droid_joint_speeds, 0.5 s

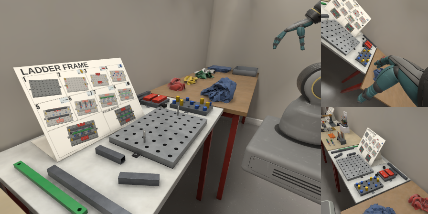R joints -10 -25 -77 97 10 75 -70, 184 -326 368, 0 0 -100, 100 0 0, 81, tips 13 -10 103, 20 89 104, 5 90 105. Torso joints 592. Base. Camera 109 631 388, 58 -72 -37, -77 -64 3

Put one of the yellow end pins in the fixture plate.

[0.00, 0.00, 0.00, 0.00, 0.00, 0.00, 0.00, 0.00, 0.000, 0.000, 0.000, 0.000, 0.000, 0.000, 0.000, 0.000, 0.000, 0.000, 0.155, -0.262, 0.164]
